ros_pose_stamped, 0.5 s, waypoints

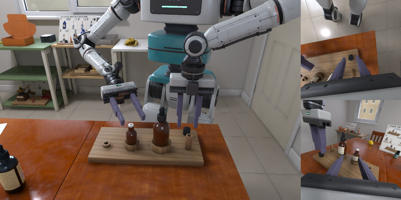R 465 -21 82, 63 73 -27, 76 -65 0, 60. L 393 146 66, 0 -1 -100, -33 94 -1, 42. Base. Camera 974 274 446, -81 -37 -45, -41 91 0
right_pose: {position: {x: 0.4651, y: -0.0211, z: 0.0821}, orientation: {x: -0.723, y: -0.331, z: -0.551, w: 0.251}}
right_gripper: {position: 0.0601}
left_pose: {position: {x: 0.3929, y: 0.1460, z: 0.0661}, orientation: {x: 0.167, y: -0.986, z: 0.003, w: 0.000}}
left_gripper: {position: 0.0420}
base: {forward: 0.0000, left: 0.0000, turn_left: 0.000}

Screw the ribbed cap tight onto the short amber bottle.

right_pose: {position: {x: 0.4650, y: -0.0210, z: 0.0819}, orientation: {x: -0.723, y: -0.331, z: -0.551, w: 0.251}}
left_pose: {position: {x: 0.3938, y: 0.1467, z: 0.0398}, orientation: {x: 0.166, y: -0.986, z: -0.002, w: -0.001}}
base: {forward: -0.0001, left: 0.0000, turn_left: 0.000}
